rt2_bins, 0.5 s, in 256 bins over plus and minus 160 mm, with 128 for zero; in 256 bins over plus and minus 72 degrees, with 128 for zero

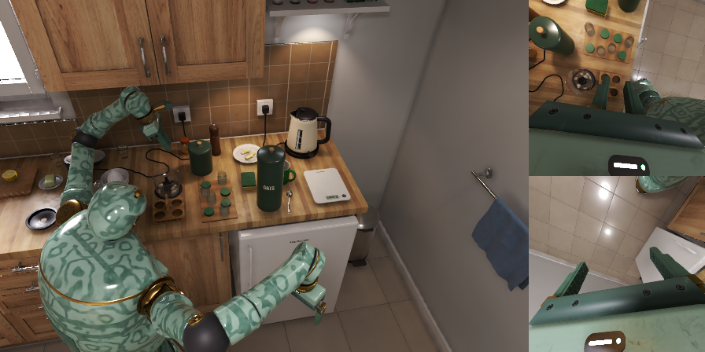R 319 -493 259, 0 -1 -100, 0 100 -1, 110. L 455 236 363, 30 -25 -92, -63 -78 0, 26. Base. Camera -160 -757 1215, 57 48 -67, 66 -75 2

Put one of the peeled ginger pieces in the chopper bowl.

0 128 127 128 128 128 128 0 128 127 128 128 128 128 196 156 66 134
